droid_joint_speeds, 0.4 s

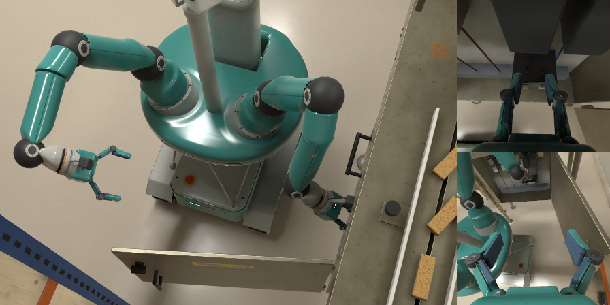R joints -6 22 76 38 91 93, 461 -62 932, -19 83 -53, 98 12 -16, 96. L joints 26 13 139 -104 60 152, 307 516 653, 1 77 -64, 100 0 0, 37. Torso joints 248. Camera 831 435 2320, -34 -18 -92, -33 94 -6

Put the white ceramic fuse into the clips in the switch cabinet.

[0.00, 0.00, 0.00, 0.00, 0.00, 0.00, 0.00, 0.12, 0.03, -0.08, -0.08, -0.07, -0.04, 0.72, 0.000]
